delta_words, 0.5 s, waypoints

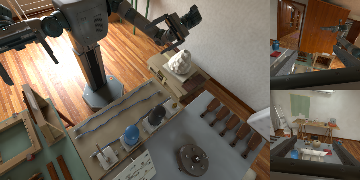R -304 336 267, 63 25 -74, -76 1 -65, 128. L 120 389 518, -80 9 -59, -57 -39 72, 128. Base. Camera 1017, 5 85 52, 100 -6 0

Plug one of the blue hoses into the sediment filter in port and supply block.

R right 5 down 151 near 66 tipaway 28 cw 13 tipright 3 L right 0 tipaway 0 B500500500
